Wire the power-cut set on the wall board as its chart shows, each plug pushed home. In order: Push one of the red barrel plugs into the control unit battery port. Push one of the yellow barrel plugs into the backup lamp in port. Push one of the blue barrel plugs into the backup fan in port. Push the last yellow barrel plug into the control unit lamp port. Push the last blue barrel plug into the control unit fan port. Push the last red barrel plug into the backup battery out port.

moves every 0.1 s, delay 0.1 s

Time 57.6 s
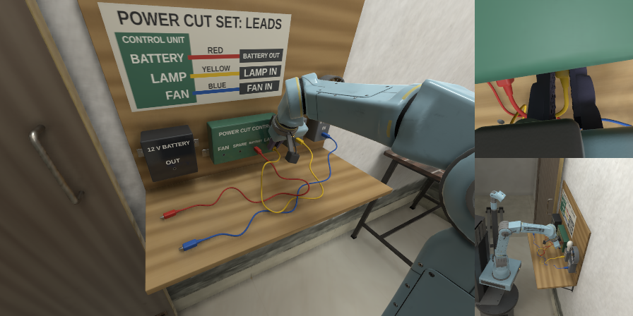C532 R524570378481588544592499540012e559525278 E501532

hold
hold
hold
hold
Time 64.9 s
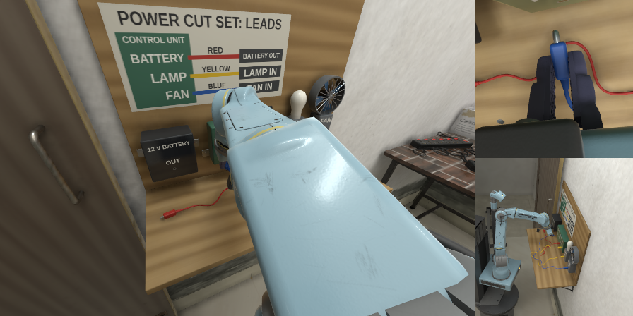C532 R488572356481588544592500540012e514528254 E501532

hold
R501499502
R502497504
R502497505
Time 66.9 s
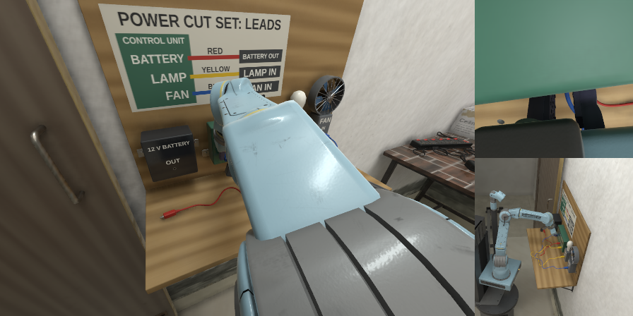C532 R488570363482588544592500540012e514528261 E501532

R500500500500500500500
R499500500
hold
hold
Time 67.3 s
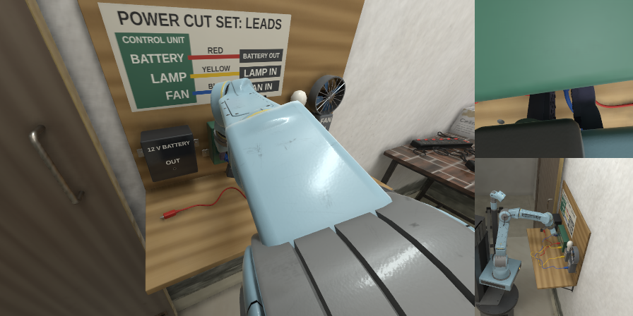C532 R488570363482588544592500539012e514528262 E501532

R499500499501499501500
R500500498
hold
hold
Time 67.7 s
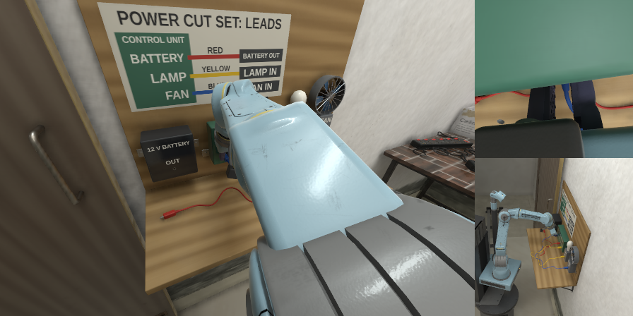C532 R488570363481587545592500540012e515528261 E501532

R500500500500500500500
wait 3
R500500499500500500514
hold
hold
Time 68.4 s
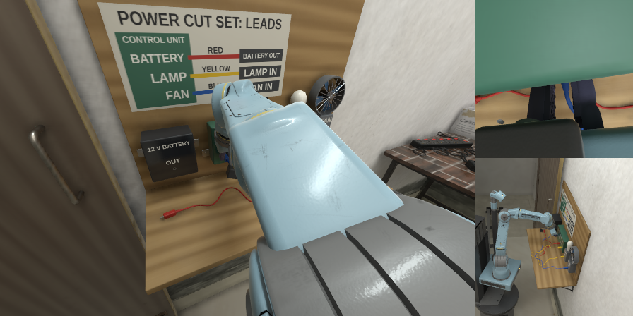C532 R488570363481587545592500540021e515528261 E501532

hold
R500499500
R502491494
R504481485500499500500
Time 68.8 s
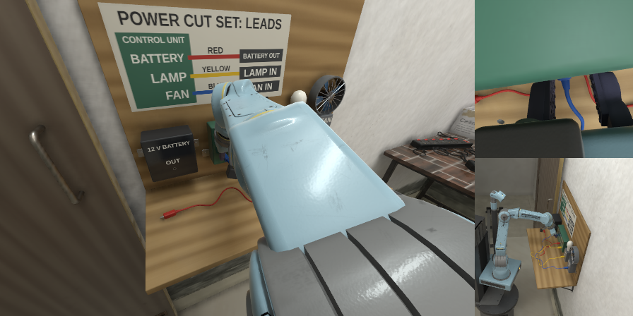C532 R488569362481587545592500540026e515527260 E501532

R501482478500492499500
R496490475499484498500
R492501476499478498500
R489508478499474498500
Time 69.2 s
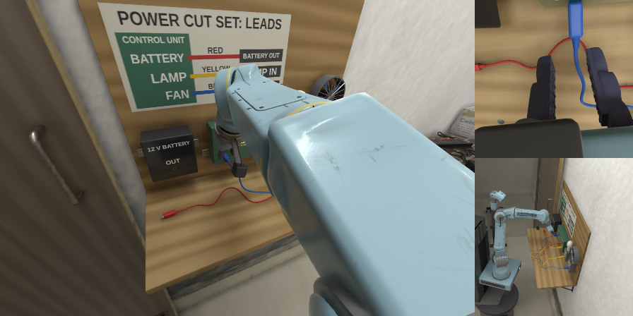C532 R487564352474588539581498559026e524525254 E501532

R488512480499473497500
R487513480499473497500e514497502
R487512481498473498500e512498505
R487512481498472498500
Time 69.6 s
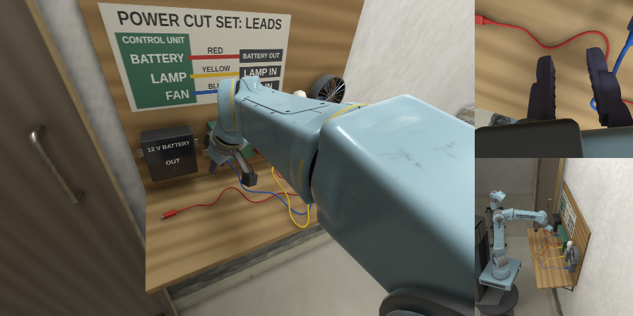C532 R481569343464590524550497587026e531524255 E501532

R487512483499473497500
R486513484499473497500
R486513485499474498500
R486512485499473498500
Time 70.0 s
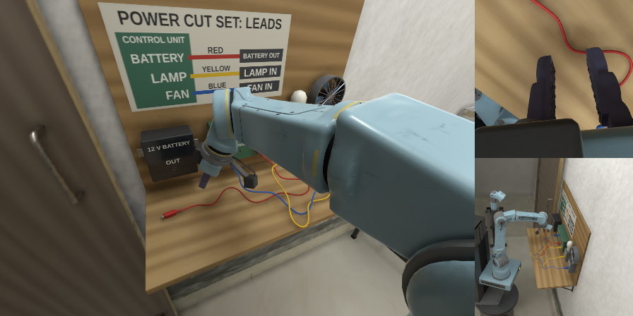C532 R475575336460592507511497599026e537523261 E501532

R486512486499473497500
R486512487499473497500
R487512488499475498500
R488511488499477498500
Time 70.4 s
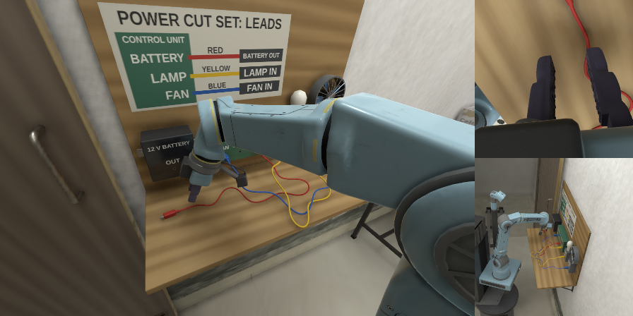C532 R470580330465593491471499596026e543524275 E501532

R490509491499481498500
R493506494499487499500
R496503497500493500500
hold
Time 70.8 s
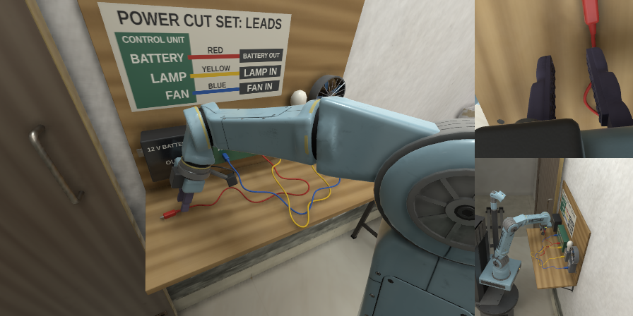C532 R466583327469594483451500587026e544525283 E501532

hold
hold
R495506499497499504516e506502511
R490513499495498509500
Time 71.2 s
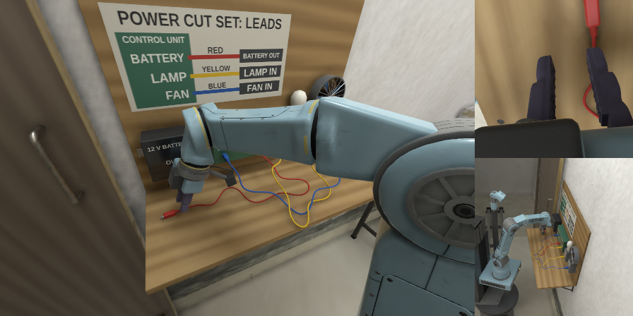C532 R465584326467593481450500587026e545526285 E501532

R488517499494498509500
R487518496496498507500
R489517496497499505500
R493513496499500502500
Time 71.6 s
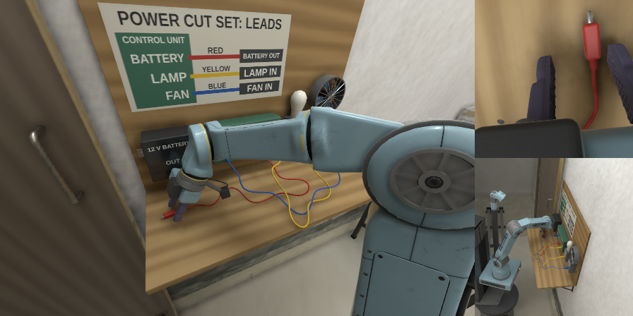C532 R460592325458587474448500585042e547528294 E501532

R497507498
R499502499
hold
R500500500
R500500500500500500460
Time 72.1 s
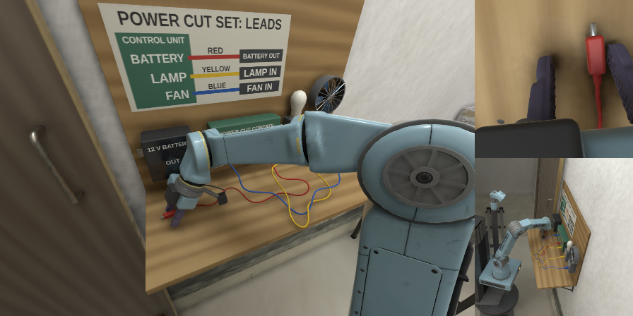C532 R459593324458587474448500585042e547528294 E501532

R500500500500500500460
R500500500500500500460
hold
hold
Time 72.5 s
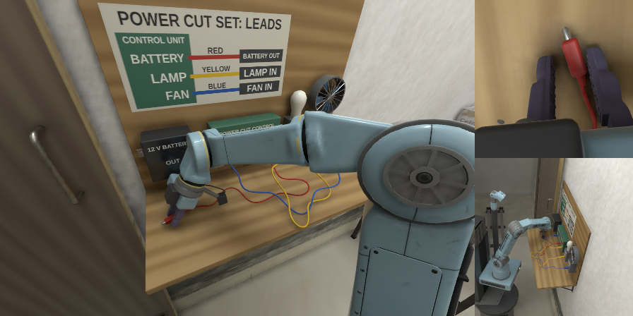C532 R459593324458587474448500585013e547528294 E501532

hold
hold
Re496498494
Re491497489
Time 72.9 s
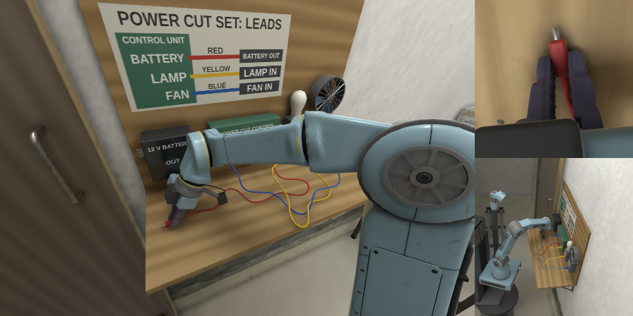C532 R459594324458587474448500585012e546528293 E501532

R500500500e490497488
Re491497490
Re491497490
Re492497491
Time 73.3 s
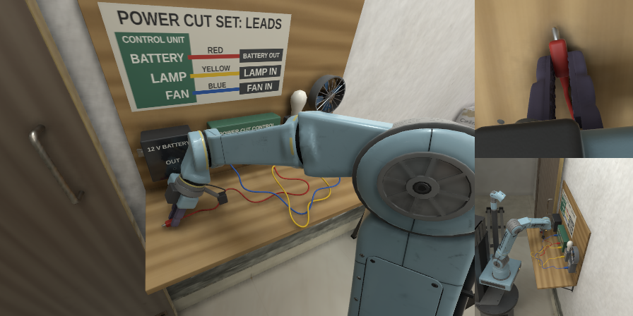C532 R459593324458587474448500585012e542527289 E501532

Re493498492
Re493498492
hold
Re494499493
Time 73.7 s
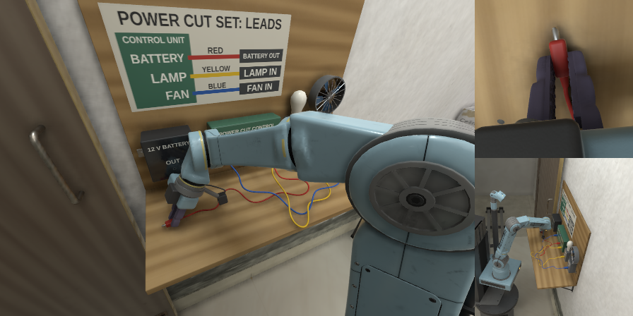C532 R459594324458587474448500585012e540526286 E501532

hold
Re495499494
R501499501
R503489498
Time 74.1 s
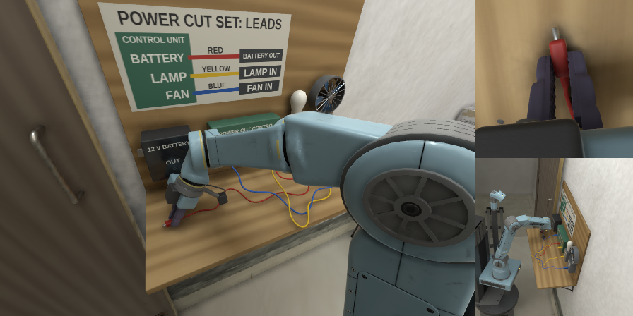C532 R459594324458587474448500585012e537526283 E501532

R507476498500502500500
R506472499500510500500
R503476502500519500500
R500483505500524500500
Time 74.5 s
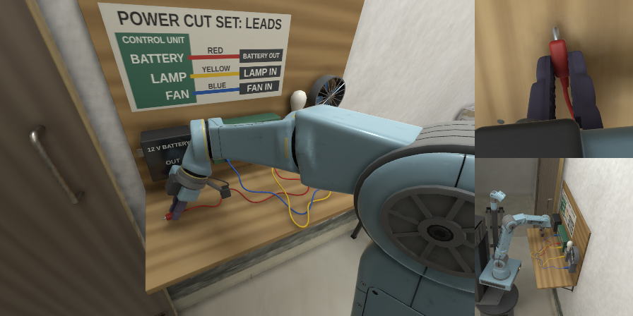C532 R462584324455587478457501590012e539524275 E501532

R498489507500527500500
R497493507500528500500
R497493506500528500500
R497493507500528500500
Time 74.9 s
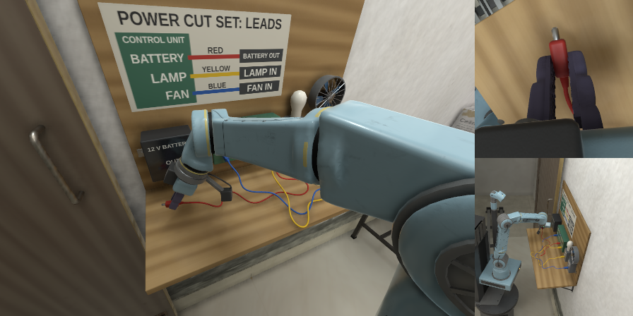C532 R461579327451587498497501600012e540523267 E501532

R497493507500527500500
R498493507500527500500
R498493507500528500500
R498493506500528500500
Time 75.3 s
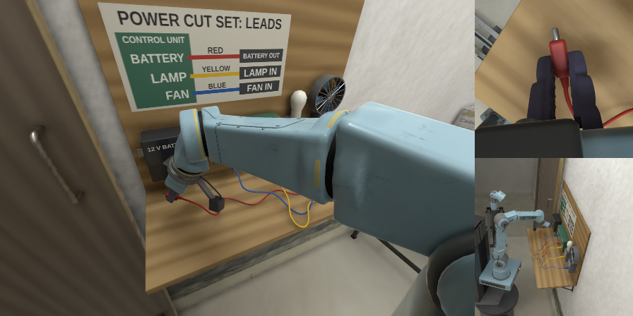C532 R460576330454587518538500593012e540523262 E501532

R499494506500528500500
R499494506500528500500
R499494507500527500500
R499494506500526500500
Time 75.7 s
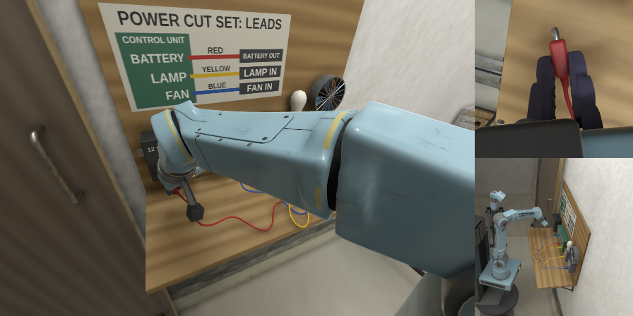C532 R459573333466587536572500569012e539523263 E501532

R499494506500525500500
R497497509500519500500
R495501513500511500500
R496503510500505500500
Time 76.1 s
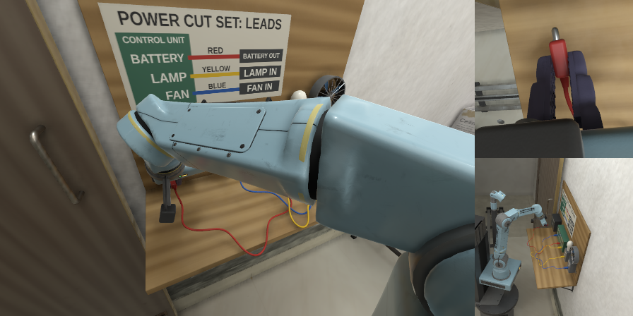C532 R458572336479587545590500543012e537523270 E501532

R499501504500502500500
R500500500
hold
hold
R501499501
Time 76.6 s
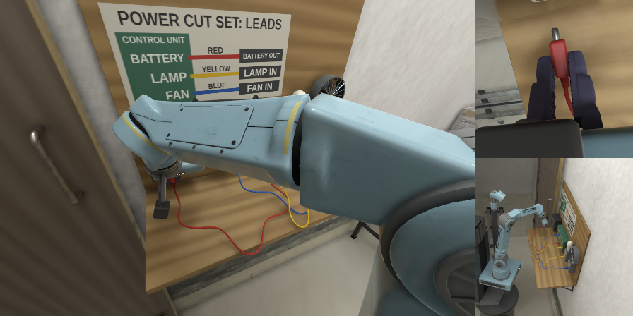C532 R457572338480587546592500540012e537524272 E501532

R502497503
R502496504499500500500
R502497504
R503497504
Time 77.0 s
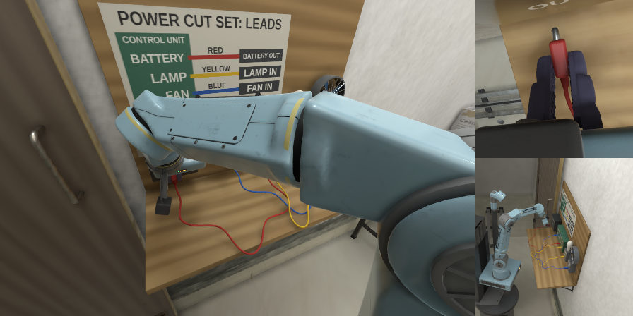C532 R458571340480587545592500540012e537524272 E501532

R502498504
R500499505
R498500506
R498500505
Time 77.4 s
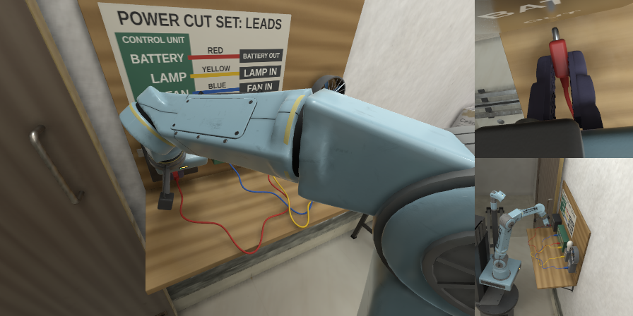C532 R458570342480587545592500540012e537524274 E501532

R498500505
R498500505
R497500506
R497500506
